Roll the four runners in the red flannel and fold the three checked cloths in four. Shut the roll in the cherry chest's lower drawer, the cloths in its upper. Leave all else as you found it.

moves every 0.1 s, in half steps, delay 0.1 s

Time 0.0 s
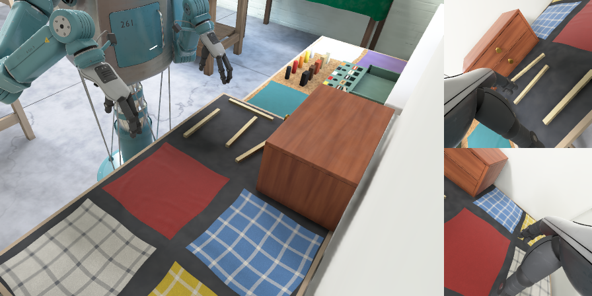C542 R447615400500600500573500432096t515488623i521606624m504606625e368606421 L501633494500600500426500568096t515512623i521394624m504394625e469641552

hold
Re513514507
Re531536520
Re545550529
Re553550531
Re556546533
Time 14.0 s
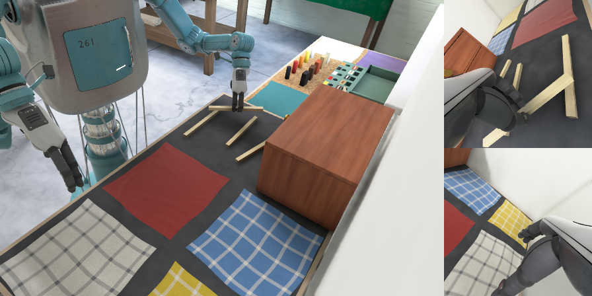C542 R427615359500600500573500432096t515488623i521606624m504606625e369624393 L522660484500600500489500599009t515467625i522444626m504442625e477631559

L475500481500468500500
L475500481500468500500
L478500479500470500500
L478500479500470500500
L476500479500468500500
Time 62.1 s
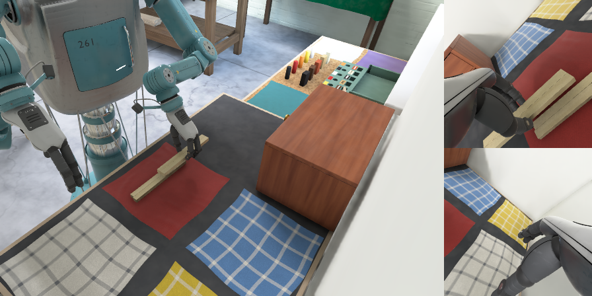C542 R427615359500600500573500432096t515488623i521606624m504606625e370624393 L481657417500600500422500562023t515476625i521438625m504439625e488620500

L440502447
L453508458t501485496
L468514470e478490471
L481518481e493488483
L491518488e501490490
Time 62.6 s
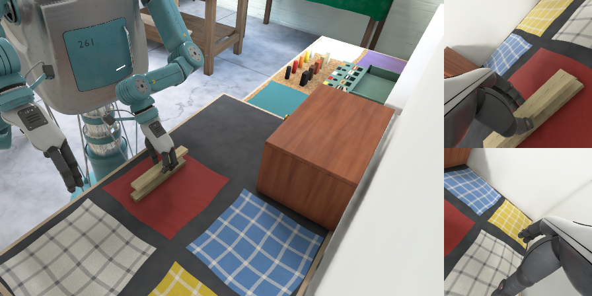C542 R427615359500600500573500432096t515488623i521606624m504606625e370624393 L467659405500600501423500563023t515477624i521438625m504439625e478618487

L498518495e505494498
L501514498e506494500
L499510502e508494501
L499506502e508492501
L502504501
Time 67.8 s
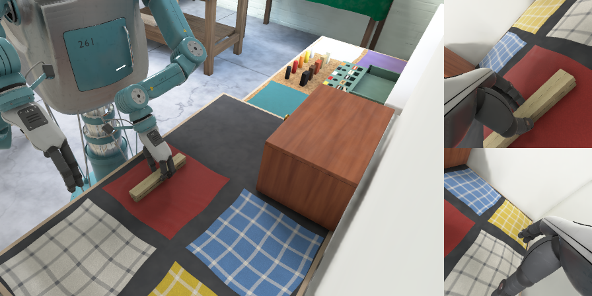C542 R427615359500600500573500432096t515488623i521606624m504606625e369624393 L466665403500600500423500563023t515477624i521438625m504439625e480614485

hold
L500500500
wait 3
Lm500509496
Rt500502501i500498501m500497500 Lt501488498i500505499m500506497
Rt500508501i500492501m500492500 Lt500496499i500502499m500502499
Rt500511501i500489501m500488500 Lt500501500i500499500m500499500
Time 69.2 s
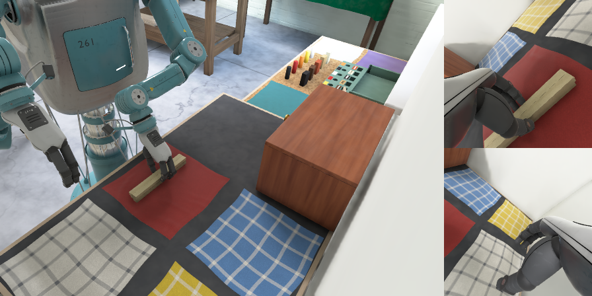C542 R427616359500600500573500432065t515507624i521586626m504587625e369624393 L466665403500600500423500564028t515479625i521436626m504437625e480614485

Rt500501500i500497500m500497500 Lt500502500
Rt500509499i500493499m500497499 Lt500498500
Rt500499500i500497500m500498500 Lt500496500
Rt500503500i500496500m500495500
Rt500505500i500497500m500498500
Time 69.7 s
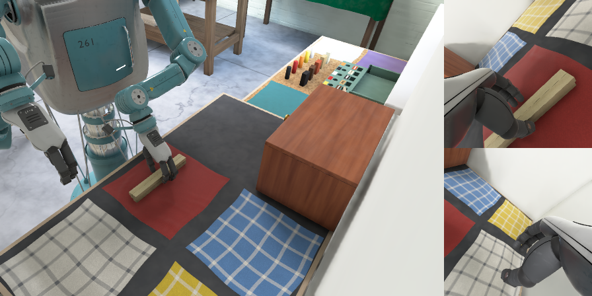C542 R427616359500600500573500432041t515519624i521574625m504577625e369624393 L466665403500600500423500564039t515481625i521428626m504427626e480614485

Rt502523495i500486497m500494498
Rt500502500i500498500m500499500
Rt499494501i500504501
Rt499489502
hold
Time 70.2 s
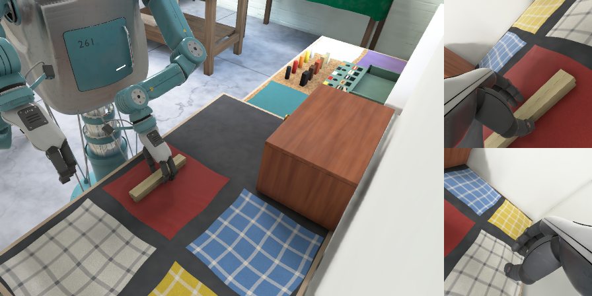C542 R427616359500600500573500432030t515526624i521569625m504572625e369624393 L466665403500600500423500564037t515479625i521428626m504427626e480614485

hold
R499504502 L500496500
R501510504e484500498 L500492500
R500520506e469500498 L500482500
R499528510e460502499 L500474500
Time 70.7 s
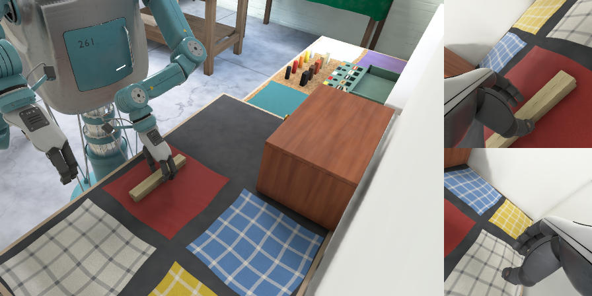C542 R427617359500600500573500432037t515521624i521573626m504573625e368624393 L466664403500600500423500564037t515479625i521428626m504427626e480613485

R499534515e459506502 L499472502
R502536518e469510510 L500474506
R509540529500498500500 L502480520
R515546541500494500500 L501488534500498500500e522500521
R519550553500492500500 L501496545500496500500
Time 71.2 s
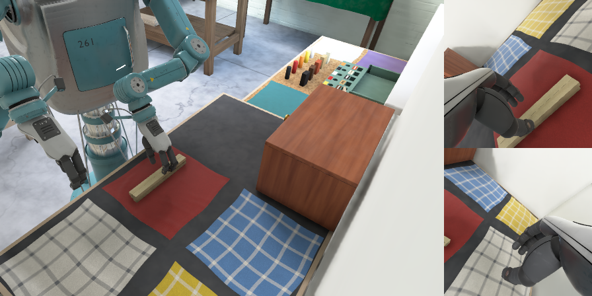C542 R428627365500600500574500433037t515521624i521573626m504573625e360626395 L466657406500600500423500563037t515479625i521428626m504427626e483612485

R522550559500494500500 L502498549500496500500
R524550559500494500500 L500500553500496500500
R524552559500492500500 L500502555502496501500
R524552559501492498500 L500502553502496501500
R522552559501492498500 L501500551502496501500
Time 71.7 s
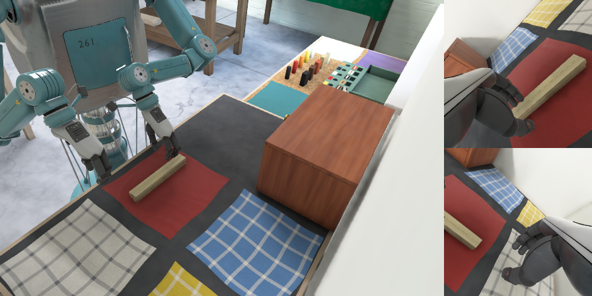C542 R435640380500600500578500438037t515521624i521573626m504573625e358633405 L466657420500600500420500560037t515479625i521428626m504427626e488615494

R520550556500492500500 L500502549500496500500
R521548550500494500500 L499504544500496500500
R513544534 L499510532
R506538519500498500500 L500514517502498501500e505502510
R501534509 L500518506e503500503
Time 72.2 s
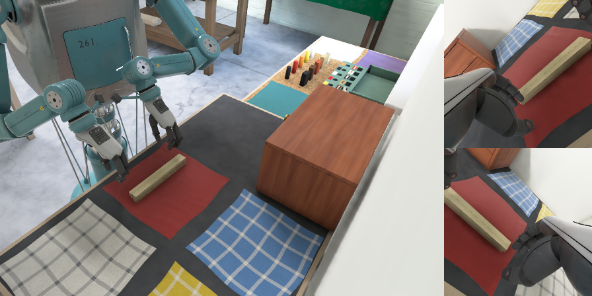C542 R439653392500600500581500442037t515521624i521573626m504573625e356638414 L466658430500600500419500558037t515479625i521428626m504427626e491618502

R500532506 L499518502
R501532504 L499520502
R501532504 L499520502
R499530504 L499520502
R499528504 L499518502
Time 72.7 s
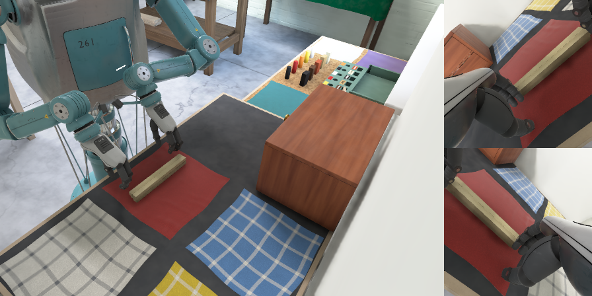C542 R439662394500600500582500442037t515521624i521573626m504573625e353639418 L466663431500600500418499558037t515479625i521428626m504427626e491619503

R499522504 L499514502
R499514502 L501508503
R500506500
R500502500 L500502500
hold
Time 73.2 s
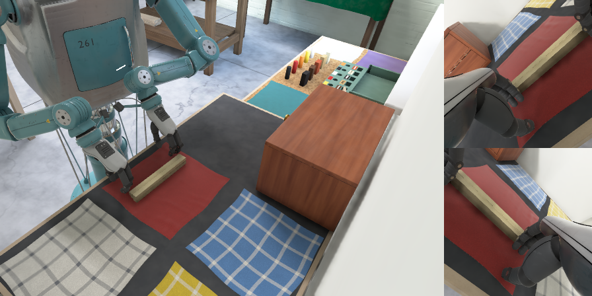C542 R439666394500600500582500442037t515521624i521573626m504573625e351640420 L466666432500600500418499558037t515479625i521428626m504427626e491620505

hold
hold
R500504500 L500502500
R500508500 L500506500
R500510500 L500510500
R500510500 L500510500
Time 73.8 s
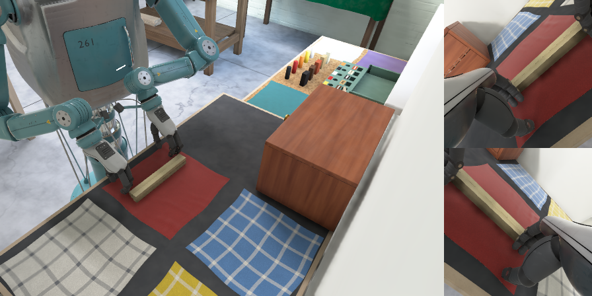C542 R439667394500600500582500442037t515521624i521573626m504573625e351640420 L466667432500600500418499558037t515479625i521428626m504427626e490620505

R500512500 L500510500
R500512500 L500510500
R500510500 L500510500
L500512500500500500500
L500510500i500499500m501500500
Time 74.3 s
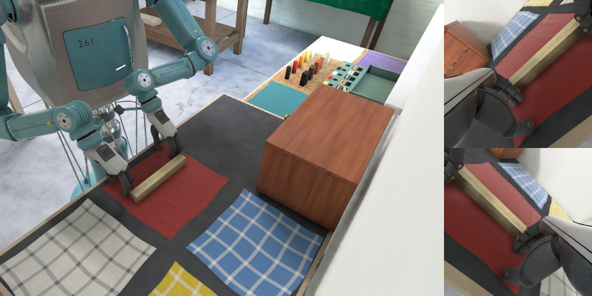C542 R439668394500600499582499442037t515521624i521572626m504573625e350640421 L466668432500600500418500558037t515479625i521428625m504427625e490621505

R500508500 L500508500
R500506500 L500506500
hold
R500504500
L500504500
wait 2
Ri500501499 L500506500m499500500
R500506500
Ri500501500 Li501499500
Rt501501501 Lt501500499
hold
Rt501507499i500497500m500498500
Rt501512497i500493499m500496499
Rt501513497i500493499m500495499 Lt500499501i500501501m500502501
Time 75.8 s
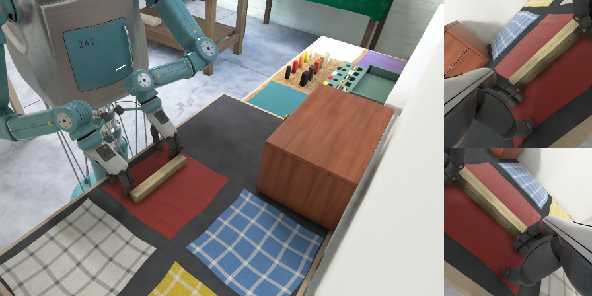C542 R439668394500600500582500442036t515521625i521573625m504573625e350640420 L466668431500600500418500558037t515479624i521427625m504427625e490621505

R500504500t501517496i500489498m500493499 Lt500497501i500504501m500504501
Rt502518494i500487496m500492498 Li500505500m500505500
R498504499t502516494i499487496m500493498 Lt500495500i500507500m500506500
Rt501511497i499491498m500494499 Lt500495500i500507500m500506500
R500502500t500506499m500495500 Lt500495500i500506500m500505500
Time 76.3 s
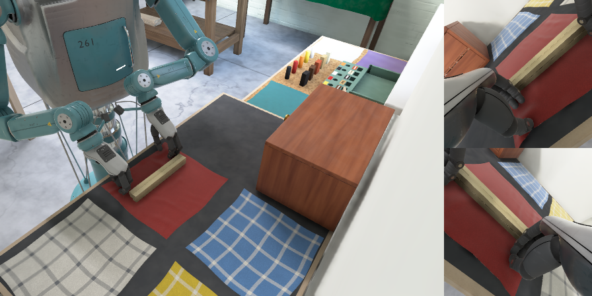C542 R439669394500600500582500442000t517546618i521557621m504562623e350640421 L466668431500600499418500558029t515477625i521432626m504432625e490621505

R502504501t501506498i500493498m500496499 Lt500495500i500507500m500506500
R500506500t501508497i500492497m500495499 Lt500495500i500507500m500506500
R500500500t499488506i501506503m500503503 L500500500500500500500t500495500i500507500m500506500
R500500500t499491505i501504503m500501503 Lt500495500i500508499m500506500
Rt499494504m500500502 Lt500495500i500508499m500506500
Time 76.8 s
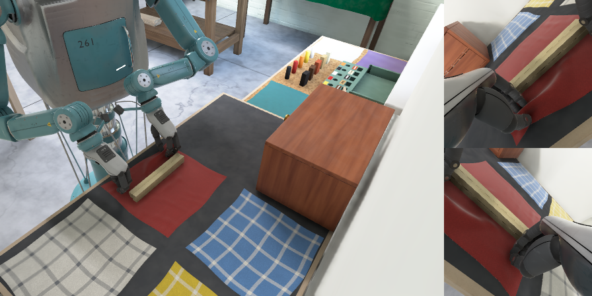C542 R439669394500600499582499442000t516546620i521556623m504557623e350640421 L466668431500600499418501558012t515469625i521441626m504441626e490621505

Rt499500501i500500501m500497501 Lt500495500i500507499m500506500
Rt500501501i500498501m500496501 Lt500495500i500506499m500506499
Rt500502501m500496501 Lt500495500i500505499m500506500
Ri500497500m500496500 Lt500494500m500505500
Rt500504500i500496500m500495500 Lt500492500
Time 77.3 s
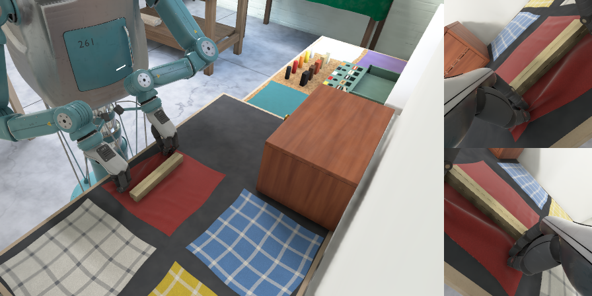C542 R439668394500600499582499442000t515541624i521556625m504554625e350640421 L466668431500600499418501558000t515463625i522450626m504450626e490621505

Rt500505500i500496500m500495500 Lt500492498i499504499m501503499
Ri500495500m500495500 Lt501483494i498511496m501506497
Ri500494499 Lt502474489i497517492m501509495
Ri500493498 Lt503469486i497520490m501511494
Rt501513496i499493497m500496498 Lm501510494
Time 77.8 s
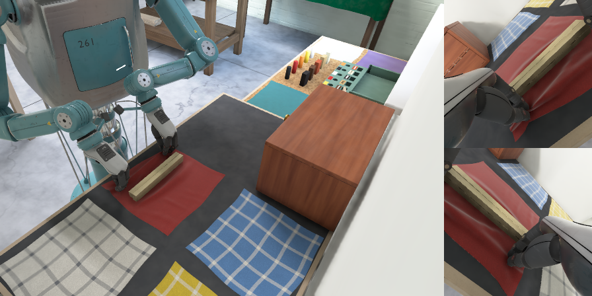C542 R439668394500600500582499442000t515543626i521553626m504548626e350640420 L466668431500600499418501558000t515462626i522451625m504452626e490621505

Rt502523492i498488495m501493496
Rt503532486i498482491m501491494
hold
hold
hold
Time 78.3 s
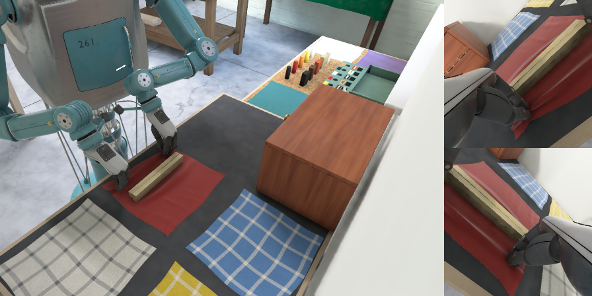C542 R439668394501600500582499442000t515545625i520552626m505546624e350640421 L466668431500600499418501558000t517461626i522450626m507452626e490621505

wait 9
Rt503526488i500483492m500494496 Lt502465483i497524488m498512493
R498504499t502510495i500496497m499504499 Lt503460478i496527485m498514491
R498502499t501488500i501513500m498521502 Lt504459477i496528484m499515491
R498500499t500479500i501518501m498526502
R500496500t500474500i502521500
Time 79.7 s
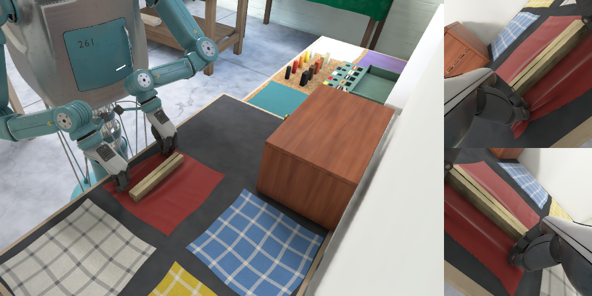C542 R439668394500600500582500442001t516542624i520559625m505558625e350640421 L466668431500600499418500558000t516461625i522450626m504453626e490621505

R500496500t499474499i502517499m500513500
R500496500t500488499i502508499m500505499
R500496500t500498500i500501500
R500496500i500497501
Rt500503500
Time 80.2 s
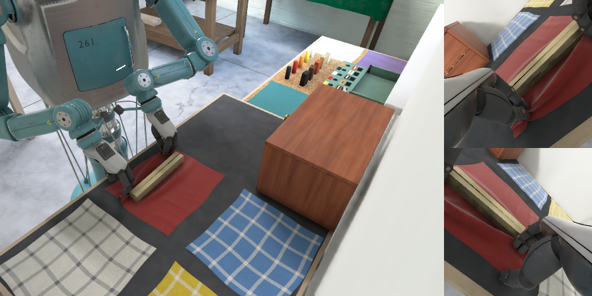C542 R439667395500600500582500442044t515517624i521577625m504575625e350640420 L466668431500600499418500558000t516460625i522450626m504453626e490621505

Ri500498500
R500502500
hold
R497502501
R497502501
hold
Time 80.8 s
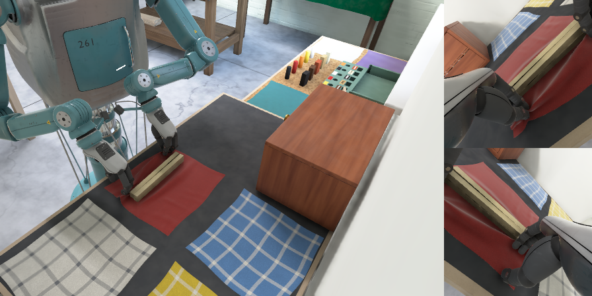C542 R439667395500600500582500442040t515519624i521574625m504575625e350640420 L466668431500600499418500558000t516460625i522450626m504453626e490621505

R500502500
hold
hold
hold
hold
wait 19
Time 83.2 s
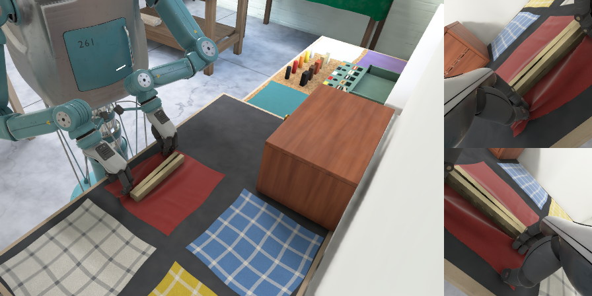C542 R439668395500600500582500442040t515519624i521574625m504575625e350640421 L466668431500600499418500558000t516460625i522450626m504453626e490621505

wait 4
R500502500
R503504499
R503508499
R503508499
R503510499
hold
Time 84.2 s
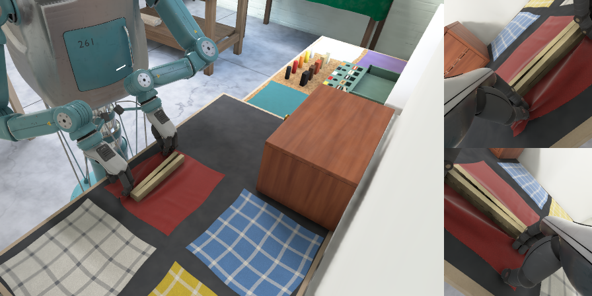C542 R439668394500600500582500442040t515519624i521574625m504575625e350640421 L466668431500600499418501558000t516460625i522450626m504453626e490621505

R503508499t500500501
Rt500506500i500497500m500498500
R500506500t501512499i500493499m500497500
Rt501516497i500491498m500496499
Rt501510498i500495499m500496499
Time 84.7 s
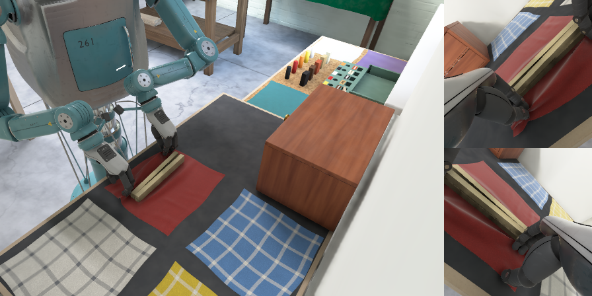C542 R440668394500600500582500442036t515520624i521570625m504573625e351640420 L466668431500600499418501558000t516460625i522450626m504453626e490621505

Rt500503500m500497500
Rt500497501i500501501
R498506499
R498508499
Rt500497501
hold
Rt500496502
Rt500496501m500500501
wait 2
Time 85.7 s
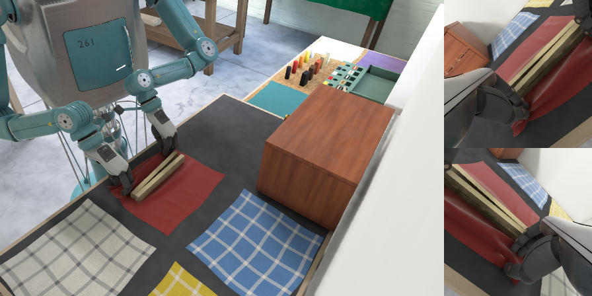C542 R440668394500600499582499442023t516529623i521566625m504568625e351640421 L466668431500600499418501558000t516460625i522450626m504453626e490621505

hold
Rt500498500m500499500
Rt500502500i500497500m500498500
Rt500505499i500495499m500497499
hold
Rt500505500m500498500
Rt500503500
Ri500499500
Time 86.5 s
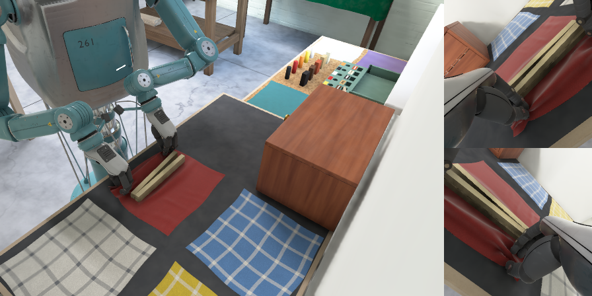C542 R440669394500600500582499442014t516533623i521561624m504565624e350640421 L466668431500600499418501558000t516460625i522450626m504453626e490621505

Rt500503499i500498500m500498500
hold
Rt500502500i500498500
Rm500499500
Rt500501500i500499500
Rt500502500i500498500m500499500
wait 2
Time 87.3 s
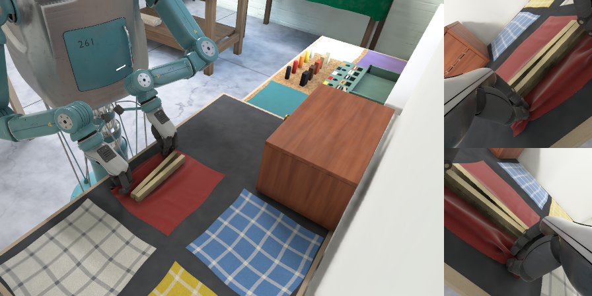C542 R440669394500600499582499442007t516537622i521557624m504561624e350640421 L466668431500600499418501558000t516460625i522450626m504453626e490621505

Rt500501500m500499500
Rt500501500i500499500m500498500
hold
Rt500501500
Rt500501500i500499500
hold
Rt500505499i499497499m500498500
Rt502516494i499490496m500494498
Rt503527486i499482491m500490496
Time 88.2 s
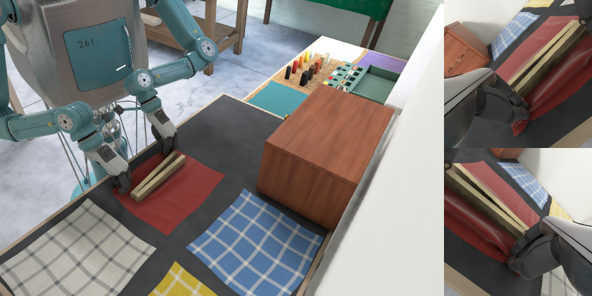C542 R440669394500600499582499442001t516540622i521554623m504558623e350640421 L466668431500600499418501558000t516460625i522450626m504453626e490621505

Rt504527485i499481491m500491496
R500504500t504527486
R500502500i500480491m501494498
R500502500t504528485i499479490
R500500500i499478490m500494498
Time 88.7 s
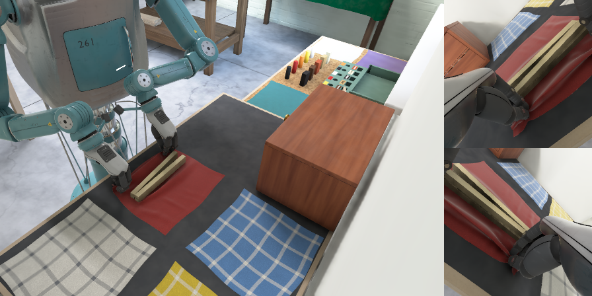C542 R440669394500600500582500442000t515542622i520554624m505552622e350640421 L466668431500600499418501558000t516460625i522450626m504453626e490621505

Rt504529484m500493497
Ri499478489
R500500500t505530484i499477489m501493497
hold
hold
Rt504531483i498477488m500492496
hold
Rt504532483
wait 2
Rt504532482i497476488
Rm500492496
hold
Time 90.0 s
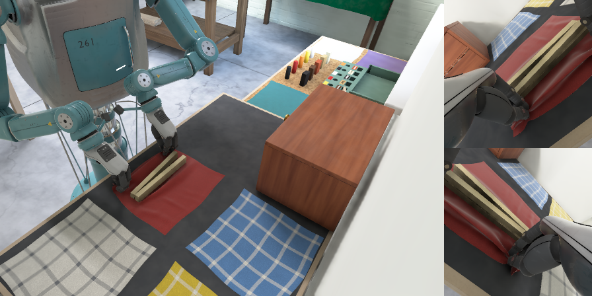C542 R440668394500600500582500442000t516542623i522553625m504551623e351640420 L466668431500600499418501558000t516460625i522450626m504453626e490621505

Ri497476487m501492496
Rm502492496
Rt505533482i497475487
hold
hold
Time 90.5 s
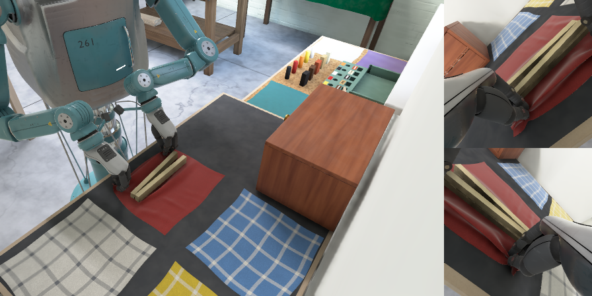C542 R440668394500600500582500442000t516542623i522553625m505550623e351640420 L466668431500600499418501558000t516460625i522450626m504453626e490621505

hold
hold
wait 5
Rm499490495
hold
hold
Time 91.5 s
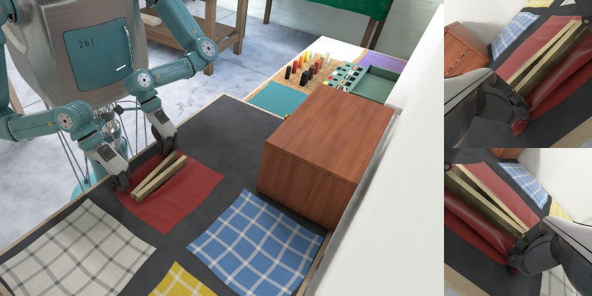C542 R440668394500600500582500442000t516542623i521553625m506551624e351640420 L466668431500600499418501558000t516460625i522450626m504453626e490621505

hold
R500500500 L501498498
R501496498t505533481 L503496499
R503490497 L503492499
R506484496 L503490499
R508482496 L503488497
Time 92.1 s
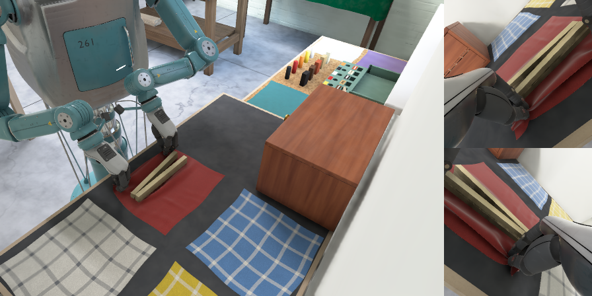C542 R440667394500600500582500442000t515543623i521553625m504550624e351640420 L467667431500600499418500558000t516460625i522450626m504453626e490621505

R508480496 L503488497
R508480496 L503488497
R508482494 L503488497
R509486493 L506488496
R512490491 L508490494
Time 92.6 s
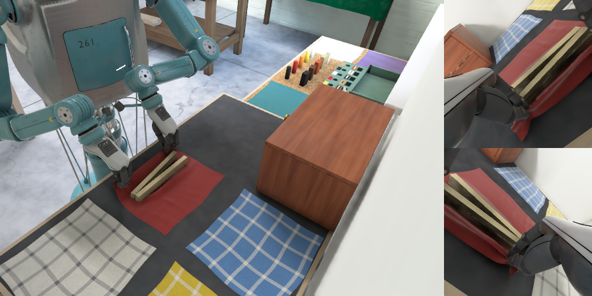C542 R442662393500600500582500442000t515543623i521553625m504550624e355639418 L467664430500600499418500558000t516460625i522450626m504453626e491620504

R514492490 L508494494
R517492489 L508494494
R517492489 L509494493
R515494488 L511496493
R515498488 L512496491
